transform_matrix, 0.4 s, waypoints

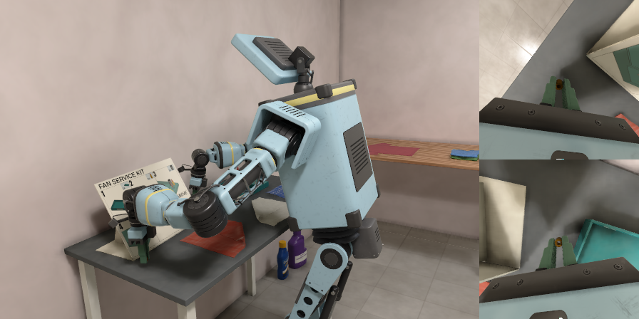R 595 -24 40, 19 7 -98, 43 -90 2, 13. L 421 480 34, -2 0 -100, 41 -91 -1, 13. Base. Camera -448 1302 635, 50 -83 -24, -86 -50 -4
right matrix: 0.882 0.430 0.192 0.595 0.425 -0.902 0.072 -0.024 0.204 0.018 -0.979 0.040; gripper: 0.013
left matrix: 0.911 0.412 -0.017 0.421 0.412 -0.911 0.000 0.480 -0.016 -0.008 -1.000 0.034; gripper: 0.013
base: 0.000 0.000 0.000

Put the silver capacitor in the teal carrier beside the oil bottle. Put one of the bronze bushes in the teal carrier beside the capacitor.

right matrix: 0.883 0.431 0.189 0.552 0.425 -0.902 0.072 -0.063 0.202 0.016 -0.979 0.113; gripper: 0.008
left matrix: 0.979 0.204 -0.015 0.435 0.204 -0.979 -0.001 0.387 -0.015 -0.002 -1.000 0.062; gripper: 0.008
base: 0.000 0.000 0.001
